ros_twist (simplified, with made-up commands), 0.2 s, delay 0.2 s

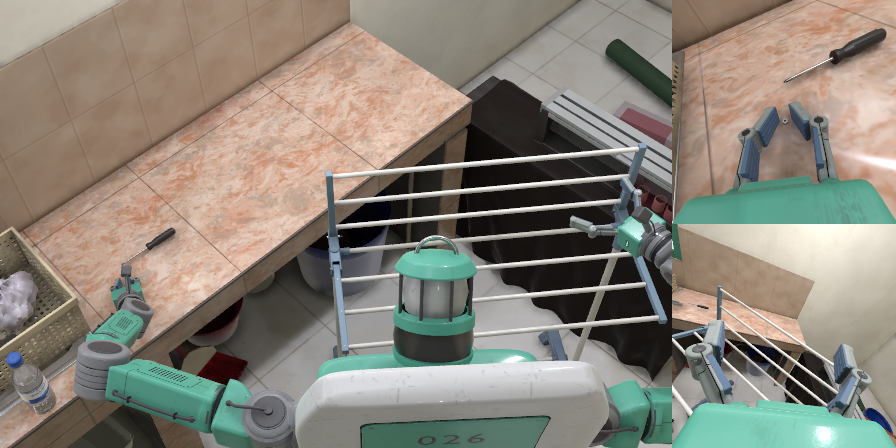R 375 -350 529, 82 56 -7, 57 -81 13, 116. L 596 708 15, 83 31 -47, 36 -93 0, 16. Base. Camera -669 139 1821, 62 1 -79, -3 -100 -4

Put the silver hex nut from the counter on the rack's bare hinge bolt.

right_twist: {linear: {x: 0.001, y: 0.002, z: 0.000}, angular: {x: 0.00, y: 0.00, z: 0.00}}
right_gripper: {position: 0.116}
left_twist: {linear: {x: -0.005, y: 0.001, z: -0.002}, angular: {x: 0.02, y: 0.02, z: 0.00}}
left_gripper: {position: 0.016}
cmd_vel: {linear: {x: 0.000, y: 0.000}, angular: {z: 0.00}}
